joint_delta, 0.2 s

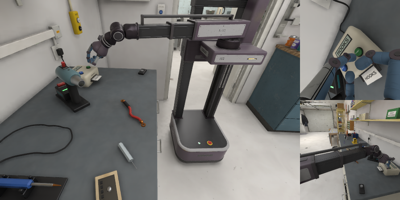R joints 77 112 154 -23 -44 -150, 187 -874 119, -10 -76 -64, 8 64 -76, 14, tips 0 7 143, 17 10 108, -16 9 108. Torso joints 698. Camera 1008 -557 434, -80 5 -59, 4 100 2

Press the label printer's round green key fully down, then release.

R485477477427552564496t500494503i500500500m500500500 T499
